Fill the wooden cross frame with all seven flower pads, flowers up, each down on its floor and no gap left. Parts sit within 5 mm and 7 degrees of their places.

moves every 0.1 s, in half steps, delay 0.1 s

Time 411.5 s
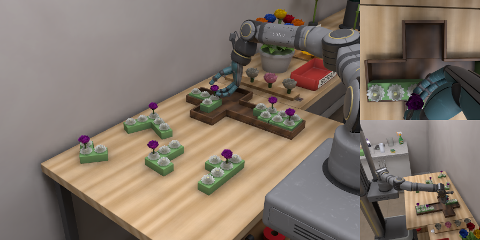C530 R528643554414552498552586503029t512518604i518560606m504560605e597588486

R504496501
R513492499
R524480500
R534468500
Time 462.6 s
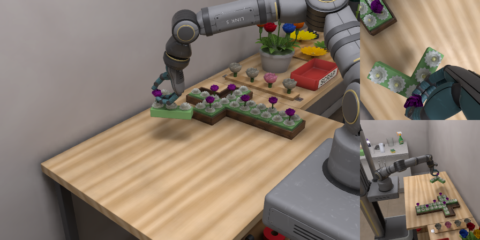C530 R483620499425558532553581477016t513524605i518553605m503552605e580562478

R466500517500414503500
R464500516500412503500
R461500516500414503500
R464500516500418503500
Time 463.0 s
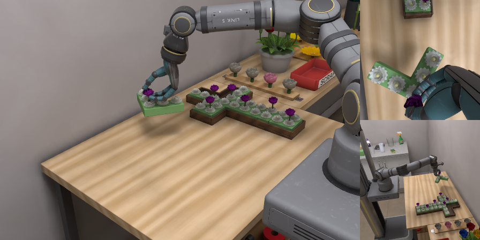C530 R477620501418557494557582504016t513524605i518553605m503552605e576571481

R466500513500426503500
R473500510499438504500
R480500508500452503500
R487500505500470503500
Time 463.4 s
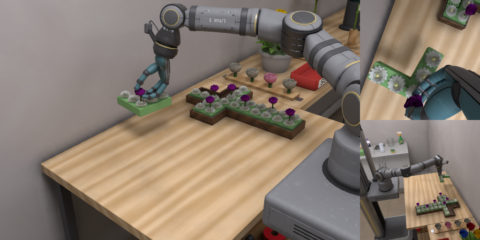C530 R472620502426556462550583525016t513524604i518553605m503552605e566577479

R493500503500484500500
hold
R499498502500498500500
hold
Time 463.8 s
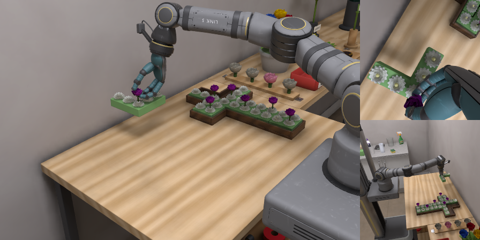C530 R471621502430556455547583530016t512524604i518553605m503552605e563578478

hold
hold
B499496500
B496484500
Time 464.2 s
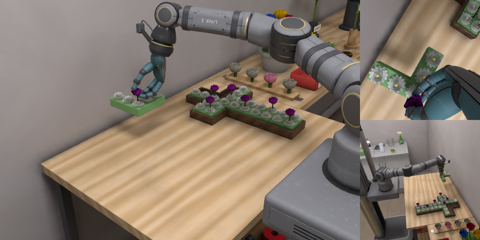C530 R471621502430556455547583530016t512524604i518553605m503552605e563578478

B492469500
B489456500
B487450500
B488452500
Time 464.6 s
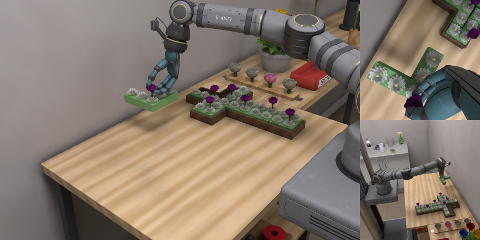C530 R485621512430556455547583530016t512524604i518553605m503552605e577578488

R500500497 B490462500
B494478500
B498490500
B500488500
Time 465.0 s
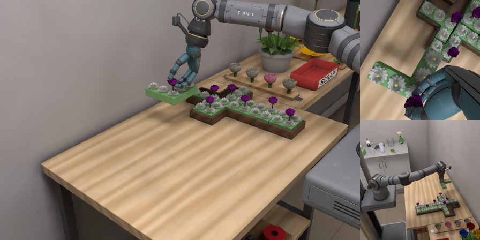C530 R495620518430555455547583530016t513524604i518553605m503552605e587578494

B500476500
B500461500
B500449500
B500441500
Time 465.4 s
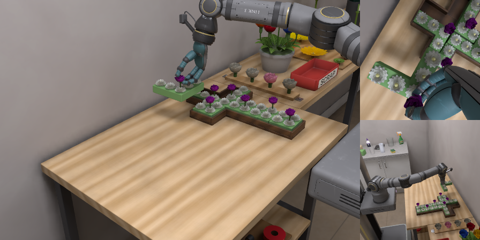C530 R504621528430556455547583530016t512524604i518553605m503552605e596578505

B499436500
B499435500
B499437500
B500442500
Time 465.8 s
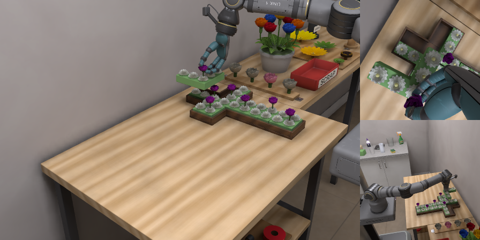C530 R522621548430556455547583530016t513524604i518553605m503552605e614578524

B500450500
B500462500
B499475500
B500488500
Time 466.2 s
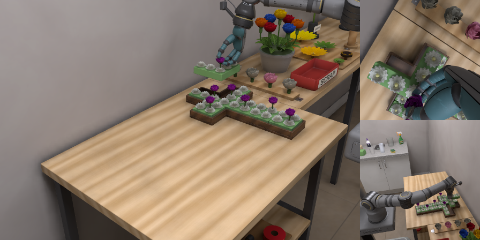C530 R534621561430555455547583530016t513524604i518553605m503552605e625578537

hold
hold
hold
hold
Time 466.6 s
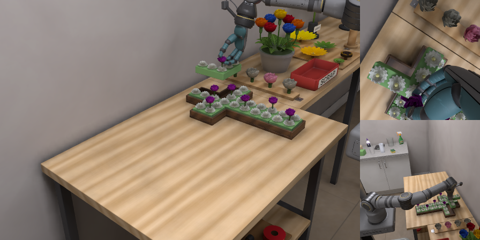C530 R534621561430556455547583530016t512524604i518553605m503552605e626578537

hold
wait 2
R500504500
R500518500
R501536498501502498500
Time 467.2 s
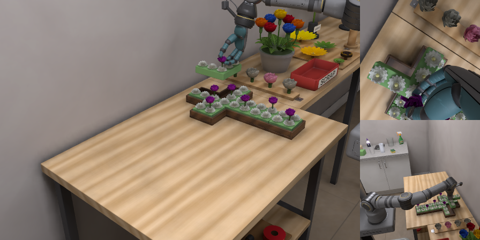C530 R534621561430556455547583530016t512524604i518553605m503552605e626579537

R501550498502502497500
R501554498503502495500
R500546500
R500534500
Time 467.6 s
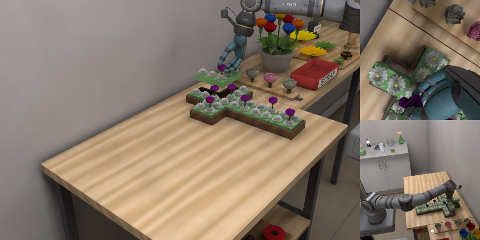C530 R534630561431558456549582531016t513524604i518553605m503552605e626581538

R500520500
hold
hold
R502500501500502500500
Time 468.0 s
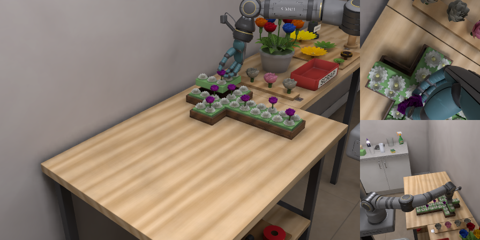C530 R534632561431558456549582531016t512524604i518553605m503552605e626582538

hold
hold
hold
R503502500
R503508500
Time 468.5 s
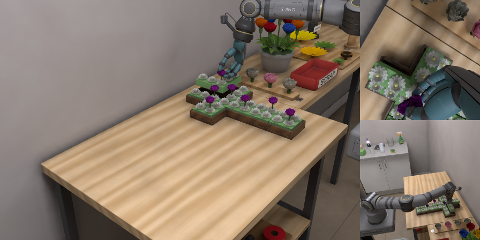C530 R534632561431558457549582530016t512524604i518553605m503552605e626582538

R503518500
R502526501
R502530501
R500532500
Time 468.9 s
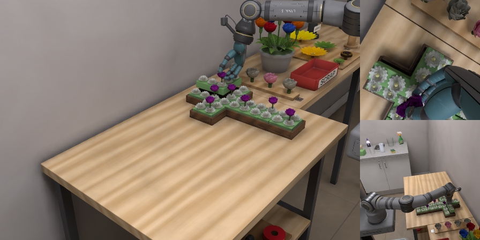C530 R534635561431558457549582530016t513524604i518553605m503552605e626584539

R500530500
R500528500
R499526502
R500522503
